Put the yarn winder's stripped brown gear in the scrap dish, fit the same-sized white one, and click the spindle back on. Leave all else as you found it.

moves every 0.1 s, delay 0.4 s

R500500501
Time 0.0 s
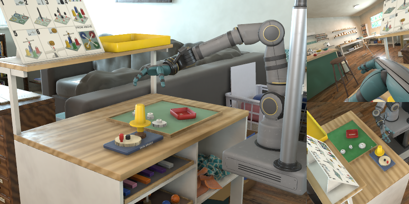C515 R496573582478547415402492520081t513490603i518589604m503590605e604532600

hold
R498502499501501500500
R494506496504503500500
R490512493507505500500
R487516489510506500500
R486520487513508500500
R485523484516510501500
R486525484519511501500
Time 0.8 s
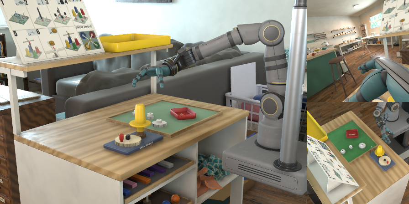C515 R494575581476550417403491522081t513490603i518589604m503590605e604532600

R488524483521512501500
R491521486521515501500
R492514493519519501500e493502501
R492507503513525501500e491502504
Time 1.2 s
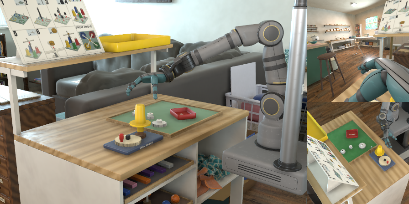C515 R488583576468563429406486530081t513490603i518589604m503590605e602532600

R493499517506532500500e489503506
R496494527498539499500e488503506
R502493536493543498500e487504507
R509495540489545497500e487505508
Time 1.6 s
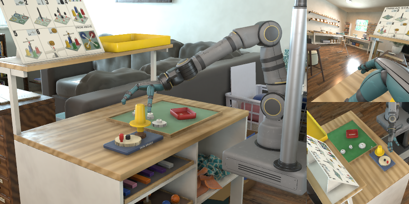C515 R484591572456578455413477544081t513490603i518589604m503590605e600533600

R516498540488545497500e487506508
R521500536488543496500e487506508
R525501530490538495500e488505507
R526502524492532494500e490504507
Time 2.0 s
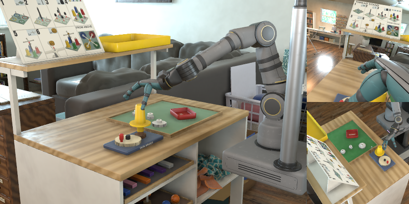C515 R483590582441578478444480580081t513490603i518589604m503590605e596534602

R524502518494526494500e492504506
R520501513496520495500e493504504
R514501509497514497500
R508500505499508498500
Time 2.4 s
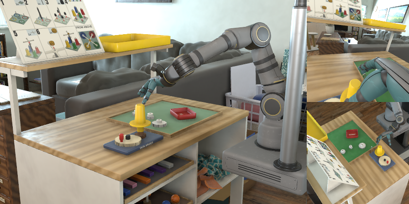C515 R491590595439579499491495599081t513490603i518589604m503590605e592536605

hold
hold
hold
hold
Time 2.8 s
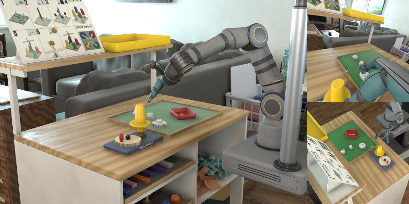C515 R498590599444583508515500599081t513490603i518589604m503590605e589537606

hold
R500499502
R500499503
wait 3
R499502501t500502501i500498501m500497500
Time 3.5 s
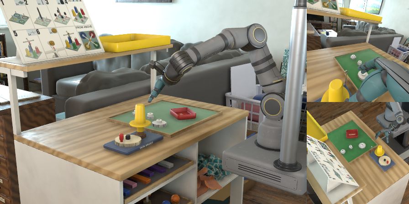C515 R498590600445583509516500599081t513490603i518589604m503590605e589537607

R498504501t500508501i500492501m500492500
R495509501t500511501i500489501m500488500
R492512501t500512500i500488500m500488500
R490516502t500505501i500499500m500499500
R489517502t501520500i500488501m500494500
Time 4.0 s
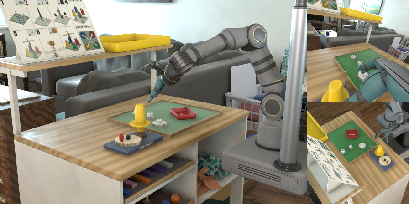C515 R498591600445583509516500599081t513491604i518588605m503588605e589537607

R488518502t500504500i500496500m500496500
R488518502t500512499i500492500
R488517502t502527493i499482497m500488498
R490517502t499500500i500500499m500498500
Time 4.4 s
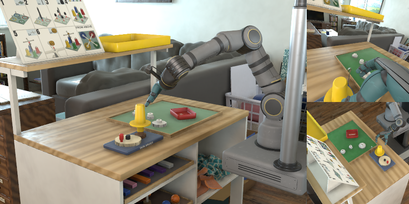C515 R495596600445583509516500599063t513502605i518578606m503578605e585539608

R491515502t499495500i500500499m500499500
R491514504t500487501i501506500m500500501
R493510502t500491500
R496506501t500496500
